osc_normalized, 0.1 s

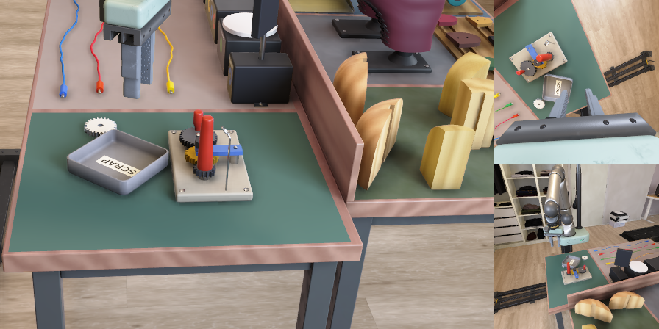R 457 -164 197, 0 -1 -100, -38 -93 1, 34. Camera 426 -1066 642, 17 83 -53, 99 -15 8

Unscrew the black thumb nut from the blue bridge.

[0.087, 0.097, -0.014, 0.001, -0.013, -0.054, 0.38]
